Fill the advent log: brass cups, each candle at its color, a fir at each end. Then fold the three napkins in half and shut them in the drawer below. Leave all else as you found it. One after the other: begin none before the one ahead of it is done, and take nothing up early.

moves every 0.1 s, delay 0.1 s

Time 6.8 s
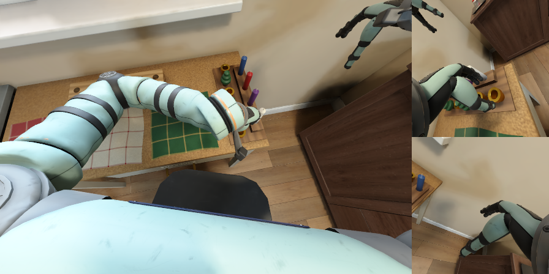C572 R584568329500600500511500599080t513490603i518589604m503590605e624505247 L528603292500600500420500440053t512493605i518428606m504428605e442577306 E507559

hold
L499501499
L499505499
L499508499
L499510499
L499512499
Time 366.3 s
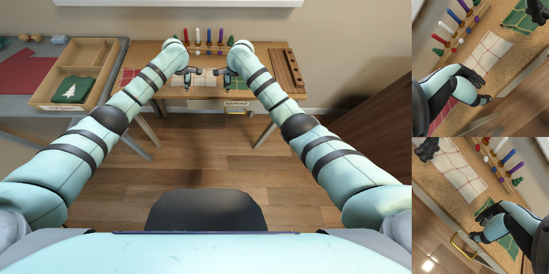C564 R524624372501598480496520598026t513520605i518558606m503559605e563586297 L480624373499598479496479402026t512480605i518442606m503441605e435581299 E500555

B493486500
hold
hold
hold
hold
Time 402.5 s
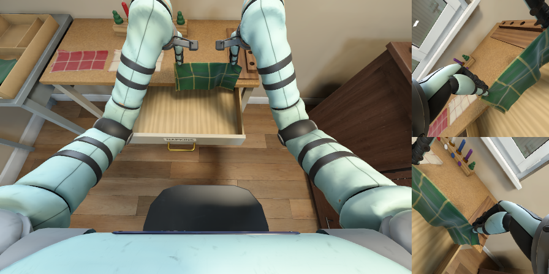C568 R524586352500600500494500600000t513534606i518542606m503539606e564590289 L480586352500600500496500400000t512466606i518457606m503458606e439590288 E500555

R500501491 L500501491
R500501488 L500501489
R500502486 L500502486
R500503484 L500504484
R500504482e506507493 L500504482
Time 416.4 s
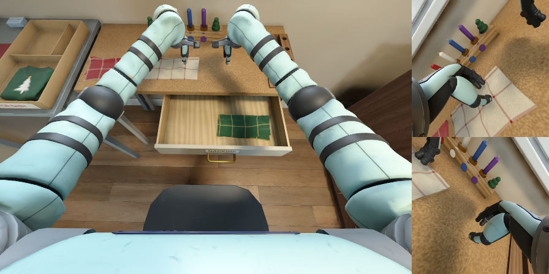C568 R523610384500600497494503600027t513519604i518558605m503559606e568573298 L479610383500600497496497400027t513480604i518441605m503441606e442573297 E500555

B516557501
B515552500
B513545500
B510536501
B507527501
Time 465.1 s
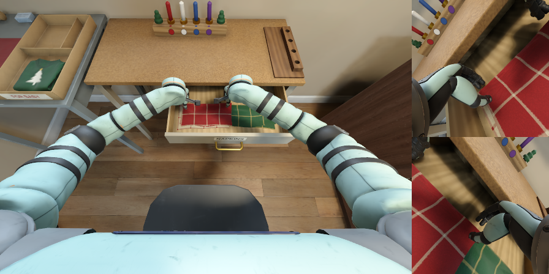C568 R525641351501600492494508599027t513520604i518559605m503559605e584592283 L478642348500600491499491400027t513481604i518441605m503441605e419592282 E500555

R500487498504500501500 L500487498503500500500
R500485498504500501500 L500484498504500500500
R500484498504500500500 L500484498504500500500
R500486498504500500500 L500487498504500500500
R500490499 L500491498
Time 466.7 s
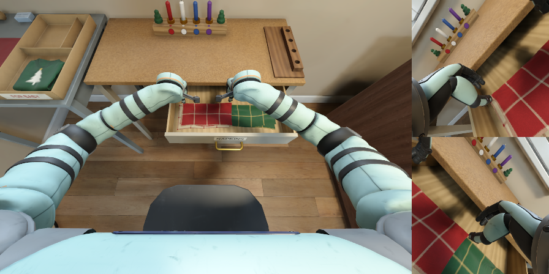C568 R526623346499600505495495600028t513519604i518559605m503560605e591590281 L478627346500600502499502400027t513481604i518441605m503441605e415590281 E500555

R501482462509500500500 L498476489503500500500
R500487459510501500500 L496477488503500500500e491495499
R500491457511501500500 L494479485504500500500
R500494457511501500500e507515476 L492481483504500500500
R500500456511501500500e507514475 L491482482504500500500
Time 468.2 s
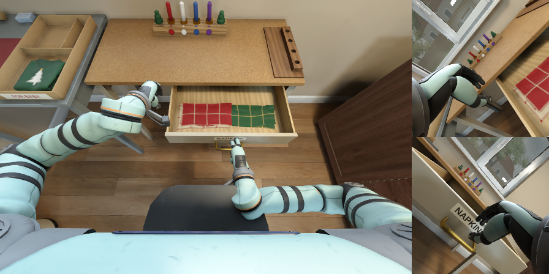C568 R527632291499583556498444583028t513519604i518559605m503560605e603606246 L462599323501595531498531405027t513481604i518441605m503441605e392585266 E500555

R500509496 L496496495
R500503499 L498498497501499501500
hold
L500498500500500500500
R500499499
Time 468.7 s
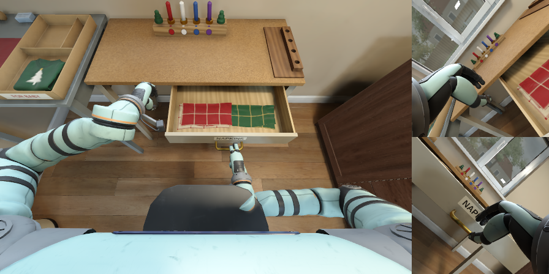C568 R527638289499582558498442582028t513519604i518559605m503560605e602607245 L459598321500594534499534406027t513481604i518441605m503441605e390585264 E500555

hold
L501499499
hold
R501500500
R501502502
R500504504
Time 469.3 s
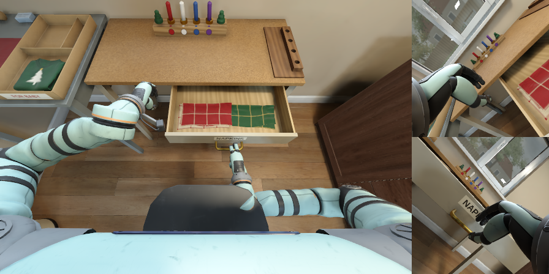C568 R527638289499582557498443582028t513519604i518559605m503560605e602607245 L459598321500594534499534406027t513481604i518441605m503441605e390585264 E500555

R500507506
R500510507
R500511508
R500510508
R501508506
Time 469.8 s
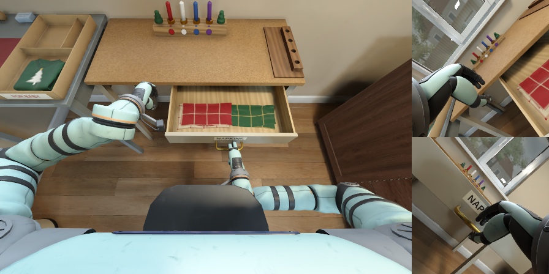C568 R527644293499582558499442582028t513519604i518559605m503560605e601607247 L459598321500594534499534406027t513481604i518441605m503441605e390585264 E500555

R501505504
R500503502
R500501501
hold
hold
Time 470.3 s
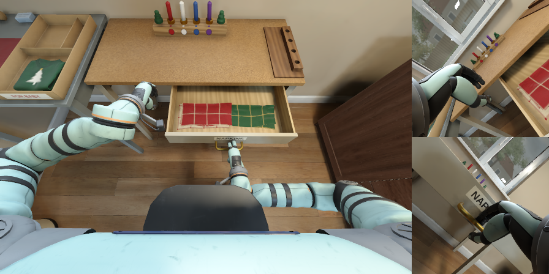C568 R527647295499582557498442582028t513519604i518559605m503560605e601607248 L459598321500594534499534406027t513481604i518441605m503441605e390585264 E500555

hold
Rt500505500i500496500m500495500
hold
Rt500505500i500496500m500495500
Rt500504500i500496500m500495500
Rt500504500i500496500m500495500
Ri500496500m500495500
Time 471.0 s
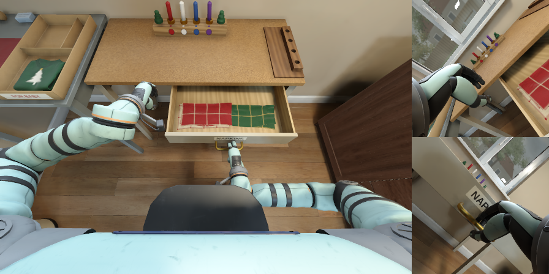C568 R527647295499582557498443582018t513524604i518555605m503554605e601607248 L459598321500594534499534406027t513481604i518441605m503441605e390585264 E500555

Rt500504500i500496500m500495500
Rt500504500i500496500m500495500
Rt500504500i500496500m500495500
Rt500504500i500496500m500495500
Rt500504500i500495500m500495500
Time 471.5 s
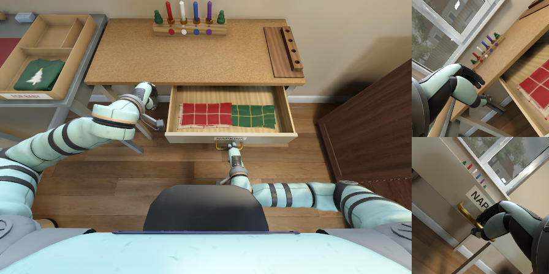C568 R527647295499582557498443582005t513530604i518549605m503547605e601607248 L459598321500594534499534406027t513481604i518441605m503441605e390585264 E500555

Rt500504500i500495500m500498500
R500499499t500505500i500497500m500500499
Rt500506498i500496498m500497498
Rt502517492i499488494m501492496
Rt504527485i498481490m501488494
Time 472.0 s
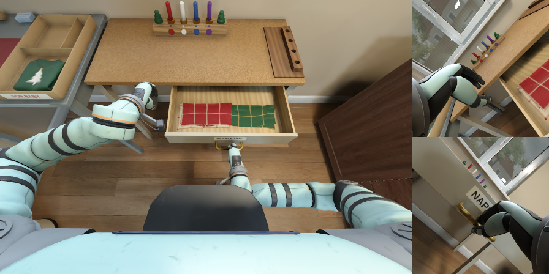C568 R527647295499582557498443582000t513533605i518546606m503544605e601607248 L459598321500594534499534406027t513481604i518441605m503441605e390585264 E500555

Rt504528484i498480489
R500497500 L500498498
R500496503i498482490
R500495507
R500495512
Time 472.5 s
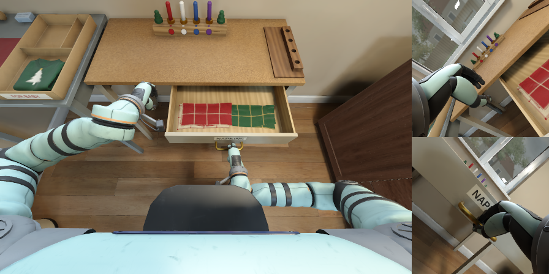C568 R527647296499582557498443582000t513536603i517542604m504539604e601607248 L459598321500594534499534406027t513481604i518441605m503441605e390585264 E500555

R500496516i499485492
R500496519
R500495520
R500495519
R501495519
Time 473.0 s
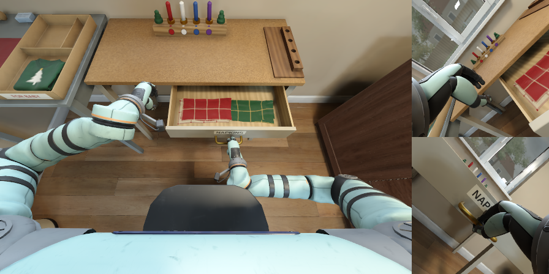C568 R527648304499582557498443582000t513535603i517541603m504538603e600606252 L459598321500594534499534406027t513481604i518441605m503441605e390584264 E500555

R500495520
R500495520
R500495520
R500495519
R500495519
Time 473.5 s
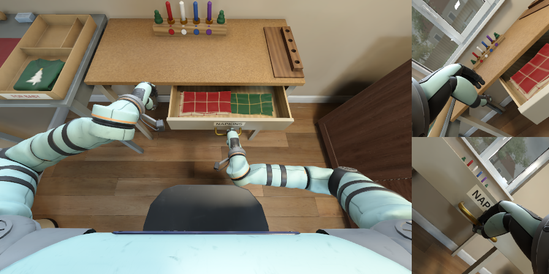C568 R527647314499582557498443582000t513535603i517541603m504538603e599604257 L459598321500594534499534406027t513481604i518441605m503441605e389585264 E500555

R500495520
R500495520
R500495520
R500495519
R500495519
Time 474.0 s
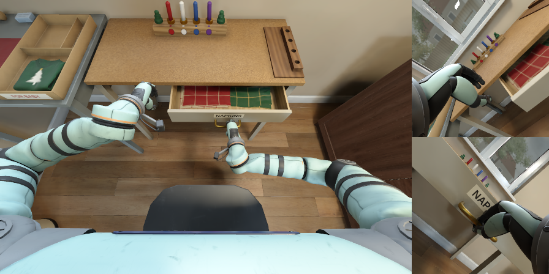C568 R527648324499582557498443582000t513535603i517541603m504538603e597602262 L459598321500594534499534406027t513481604i518441605m503441605e389585264 E500555

R500495520
R500495520
R500495520501500500500
R500495519
R500495519501501500500
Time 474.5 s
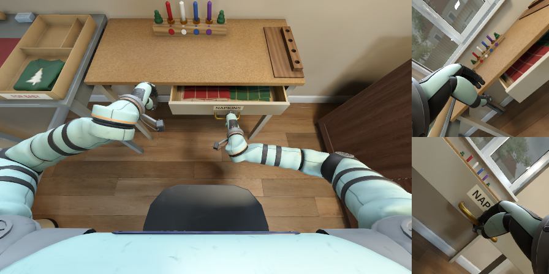C568 R527648334499582558498442582000t512535603i517541603m504538603e595601267 L459598321500594534499534406027t513481604i518441605m503441605e389585264 E500555

R500495520
R500495520
R500495520501500499500
R500495519
R500495517
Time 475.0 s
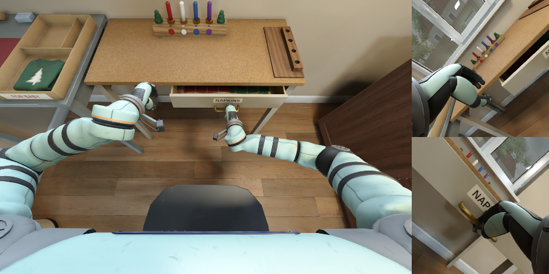C568 R527648344500581559499442581000t512535603i517540603m504538603e592599271 L459598321500594534499534406027t513481604i518441605m503441605e389585264 E500555

R500495515
R500495512501501500500
R500495508m500494497
hold
R500495502
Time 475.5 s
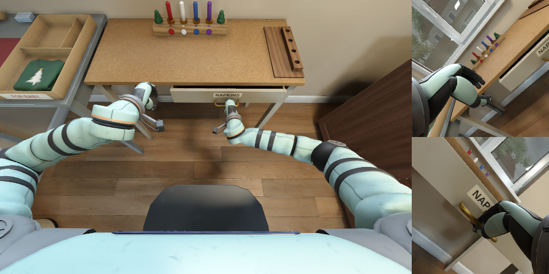C568 R527648350500581559499441581000t512535603i517540603m504537603e589598274 L459598321500594534499534406027t513481604i518441605m503441605e389584264 E500555

Ri499485492
hold
Rt504528484
R500495502
hold
R500495503
R500495504
R500495504
R500495505
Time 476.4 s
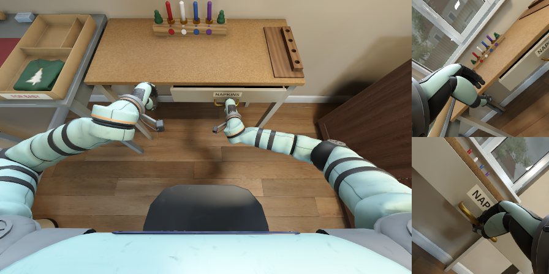C568 R527648351500581559499441581000t512535603i518540603m504537603e589598275 L459598321500594534499534406027t513481604i518441605m503441605e389585264 E500555

R500495505
R500495504
R500494504
R500494505t505528484
R500495505
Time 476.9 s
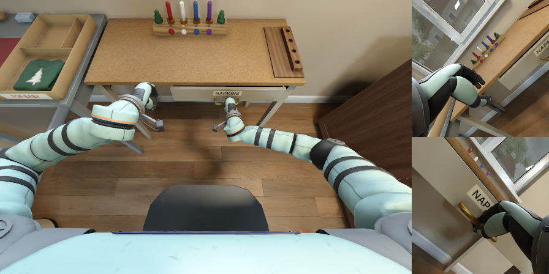C568 R527648353500581559499441581000t512535603i518540603m504537603e588598275 L459598321500594534499534406027t513481604i518441605m503441605e389584264 E500555

R500495504
R500495504
R500495504
R500495504
R500495504
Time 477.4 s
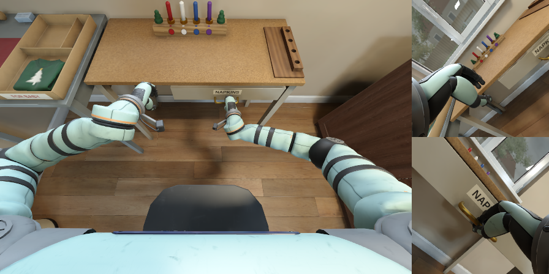C568 R527648354500581559499441581000t513535603i518540603m504537603e588597276 L459598321500594534499534406027t513481604i518441605m503441605e390585264 E500555

R500495505
R500495505
R500495504
R500494504
R500494504
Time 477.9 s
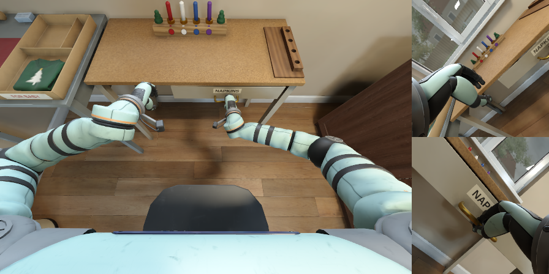C568 R527648356500581559499441581000t513535603i518540603m504537603e587597277 L459598321500594534499534406027t513481604i518441605m503441605e389585264 E500555

R500495504
R500495504i498485491
R500494504
R500494504
R500495504i498486492
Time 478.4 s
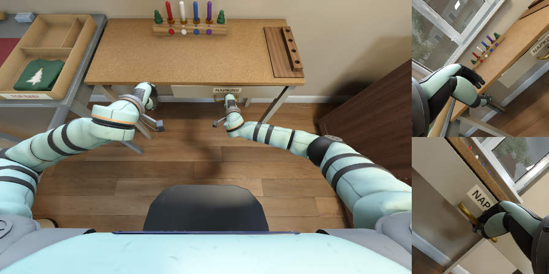C568 R527648357500581559499441581000t512535604i518539603m504536603e586597278 L459598321500594534499534406027t513481604i518441605m503441605e389585264 E500555

R500495504
hold
hold
R500498499
hold
Rt505528485
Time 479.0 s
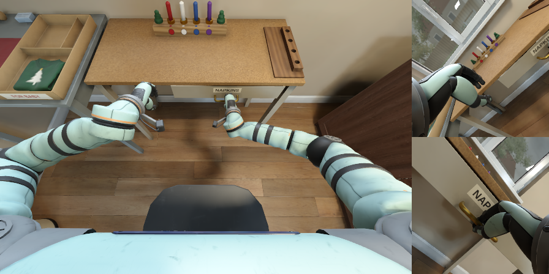C568 R527648357500580560499441580000t512535603i518539603m504536603e586597277 L459598321500594534499534406027t513481604i518441605m503441605e390585264 E500555

hold
R500498499
hold
Ri498485491
Rt504527485i498486492
R500498499t504526484i499486492
hold
Rt504525484i500487492m500496497
Rt503524484i501487492m499496497
Rt502519488i501490494m498497498
R501495502t500505496i503498499m499500500
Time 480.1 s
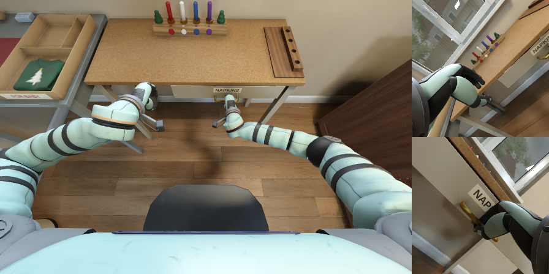C568 R526648357500581559499441581000t511536602i515541603m503537602e586597277 L459598321500594534499534406027t513481604i518441605m503441605e390585264 E500555

R501492504t500494500i504505502m500502501
R501492502t499491500i503508502m500508502
R501494500500499500500t499492500i502511502m500511502
R501496498499499500500t500493501i500511502m499512502
R501498497t501489501i500513501m499516501
